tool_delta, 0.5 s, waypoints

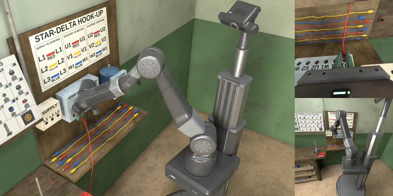R -349 929 1165, -34 91 23, -55 0 -83, 12. Base. Camera 1903, 0 57 82, 100 0 0

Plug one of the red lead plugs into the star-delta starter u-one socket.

R482500508500500500489 B500500500
